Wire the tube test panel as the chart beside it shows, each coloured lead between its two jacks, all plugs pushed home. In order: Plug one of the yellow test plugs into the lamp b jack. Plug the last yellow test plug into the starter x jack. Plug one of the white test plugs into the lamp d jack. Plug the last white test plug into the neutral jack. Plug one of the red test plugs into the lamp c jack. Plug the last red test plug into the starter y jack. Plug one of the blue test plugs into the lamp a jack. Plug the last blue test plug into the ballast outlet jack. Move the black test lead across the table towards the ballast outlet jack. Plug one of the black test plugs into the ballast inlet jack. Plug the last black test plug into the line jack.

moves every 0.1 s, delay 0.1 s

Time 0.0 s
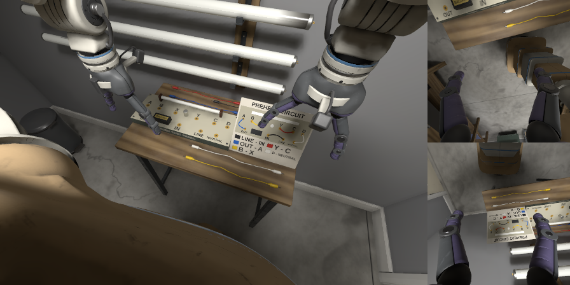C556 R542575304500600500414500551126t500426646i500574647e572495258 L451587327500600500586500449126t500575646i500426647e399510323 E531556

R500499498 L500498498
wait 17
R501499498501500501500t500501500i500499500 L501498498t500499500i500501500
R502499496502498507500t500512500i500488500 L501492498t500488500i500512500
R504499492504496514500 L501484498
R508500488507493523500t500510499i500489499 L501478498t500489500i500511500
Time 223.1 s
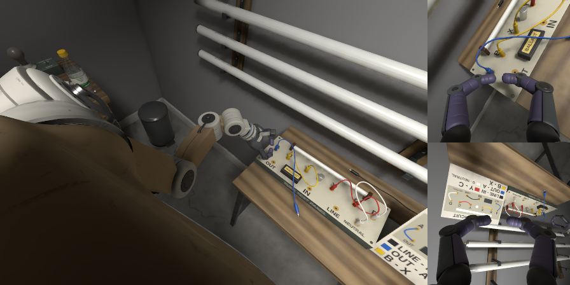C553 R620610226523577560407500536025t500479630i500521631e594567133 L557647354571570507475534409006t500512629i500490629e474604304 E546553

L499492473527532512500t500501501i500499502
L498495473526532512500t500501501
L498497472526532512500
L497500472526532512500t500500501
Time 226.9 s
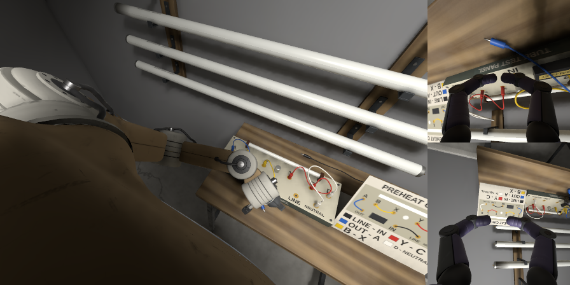C553 R619610226523576560407500536025t500479630i500521631e594567133 L549657311538588528440500580005t500512630i500490631e469599320 E546553

hold
hold
hold
hold
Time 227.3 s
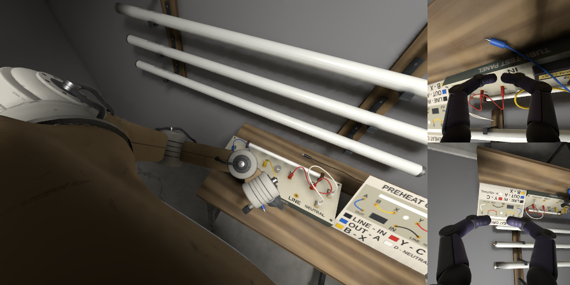C553 R620610226523577560407500536025t500479630i500521631e594567133 L550657311538588528440500580005t500512630i500490631e469598321 E546553

L499507499500501500500
L499515499500502500500
L498521500500502500500
L498523500500502500500
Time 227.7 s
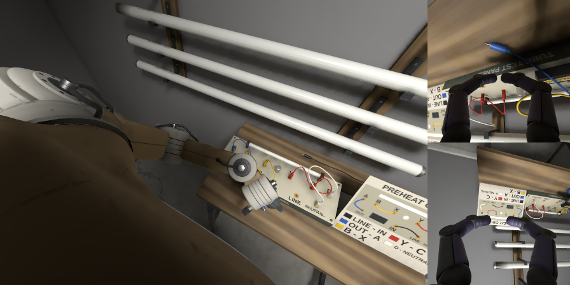C553 R620610226523577560407500536025t500479630i500521631e594567133 L550661311538588528442500581005t500512630i500490631e470597323 E546553

L498523500
L499520500
L499515500
L499509500
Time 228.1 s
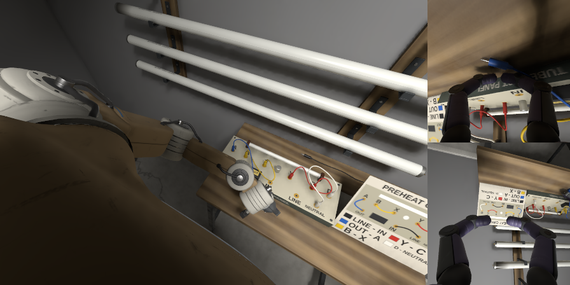C553 R620610226523577560407500536025t500479630i500521631e594566133 L550670311538588527443499582005t500512630i500490631e472595325 E546553

L494504497
L489501493
L486499491
L486499491
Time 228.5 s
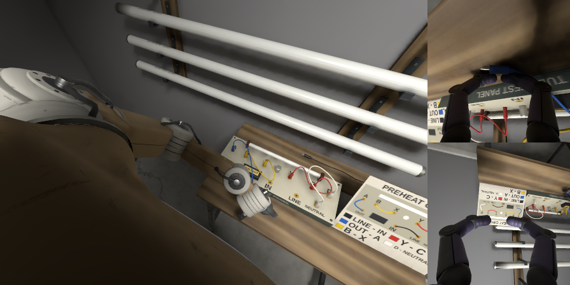C553 R620610226523577560407500536025t500479630i500521631e594567133 L547672309538588527443500582005t500512630i500490631e472595325 E546553

L486499491
L486499491
L486499491
L487498492t500506500i500494500
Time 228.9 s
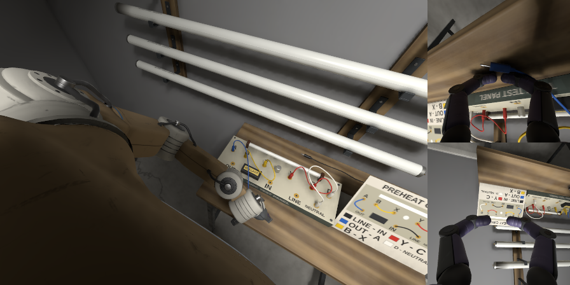C553 R620610226523577560407500536025t500479630i500521631e594567133 L542672305538588527443500582005t500512630i500490631e469595326 E546553

L493491496t500507500i500492500
L499484500500501500500t500506500
L500484502500507500500
L498490501500514500500
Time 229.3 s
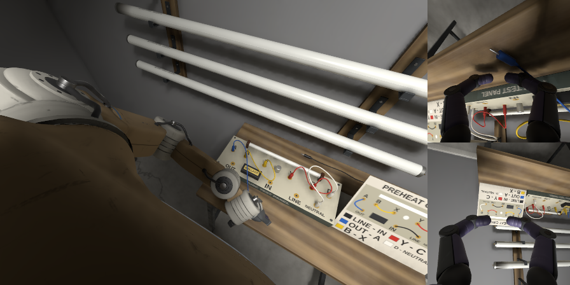C553 R620610226523577560407500536025t500479630i500521631e594567133 L540668304539588526444500583019t500518630i500483631e466596326 E546553

L497494501500521500500
L496496500500526500500
L496496501500528500500e497480523
L496496501499528500500
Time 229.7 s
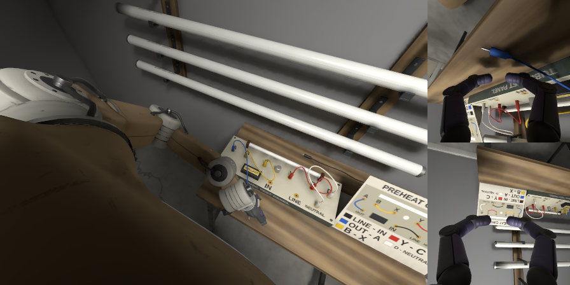C553 R620610226523577560407500536025t500479630i500521631e594567133 L540666304545588514471499596020t500519630i500482631e464591332 E546553

L496495501499528500500
L496496500499528500500
L496496500499528500500
L496495501500529500500
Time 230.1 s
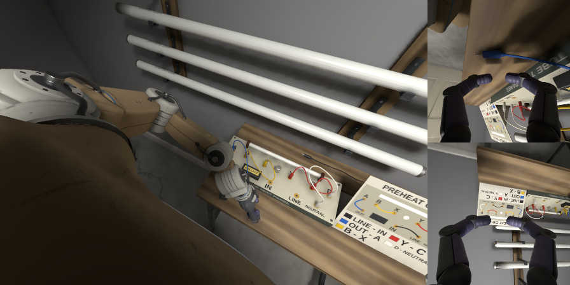C553 R620610226523577560407500536025t500479630i500521631e594566133 L539665304547588495511500599020t500519630i500482631e463584340 E546553

L496495501500528500500
L497495501500529500500
L497496500499528500500
L497495500499528500500
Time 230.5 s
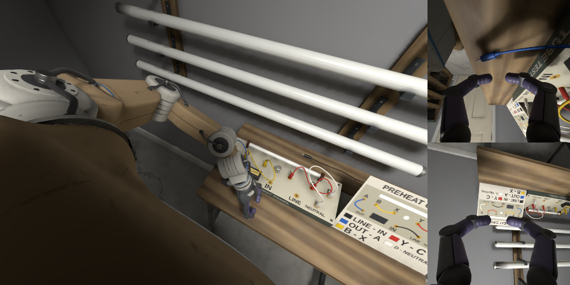C553 R620610226523577560407500536025t500479630i500521631e594567133 L538663303541588477549499587020t500519630i500482631e464578344 E546553

L497495500500528501500
L498495500500528501500e524484503
L498496500500528500500
L498496500500527500500
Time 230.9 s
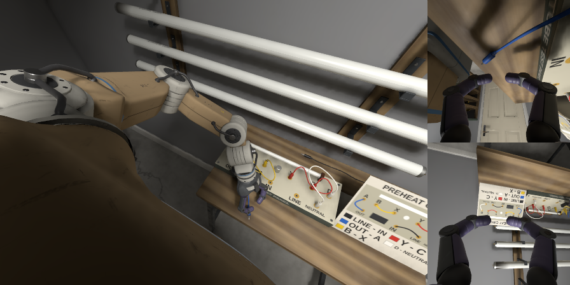C553 R620610226523577560407500536025t500479630i500521631e594566133 L537662303529588463579500561020t500519630i500482631e471572346 E546553

L497496499500523500500
L498496499500516501500
L498497500500509501500
hold
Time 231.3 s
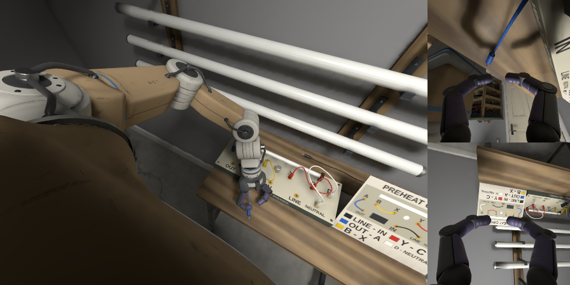C553 R620610226523577560407500536025t500479630i500521631e594566133 L536661302517588456593500536020t500519630i500482631e479568345 E546553

hold
hold
L495505499497495498500t500504500i500496500
L491511498493491496500
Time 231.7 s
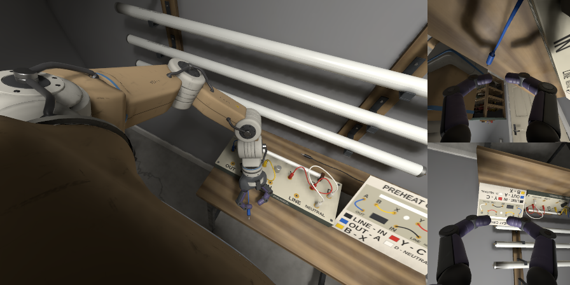C553 R620610226523577560407500536025t500479630i500521631e594566133 L536661302516588456594500534021t500519630i500482631e480568345 E546553

L488516498491489496500
L490516498492490496500
L493517498495493497500
L497516499
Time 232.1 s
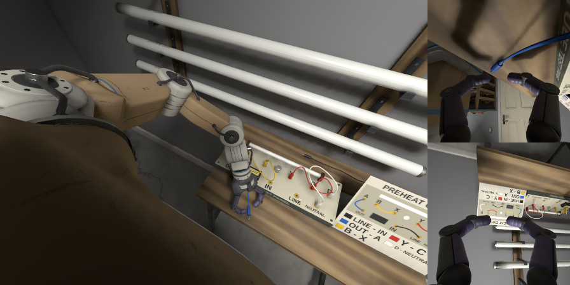C553 R620610226523577560407500536025t500479630i500521631e595566133 L532667301527582450588500547028t500523630i500478631e471574344 E546553

L499513499
L499510499
hold
hold
